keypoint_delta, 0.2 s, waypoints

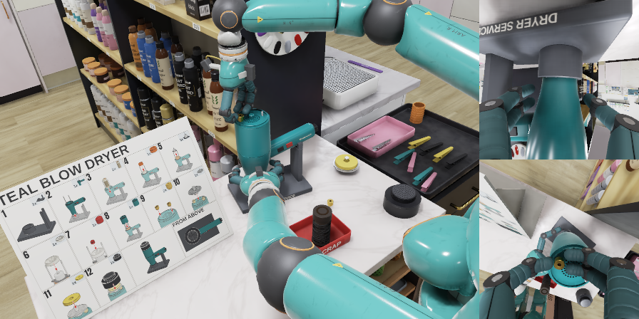R -41 488 809, -1 100 0, 46 1 89, 15, tips 0 -17 130, 12 15 130, -12 16 131. L -11 650 814, -9 34 94, -100 -1 -9, 74, tips 0 46 145, 12 -45 147, -12 -45 147. Base. Camera 735, -5 60 80, 100 8 0

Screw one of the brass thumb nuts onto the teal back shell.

R500500497518500502483499500i500500500m500500500 L500500500496500500505500500t500500500i500500500m500500500 B500500500
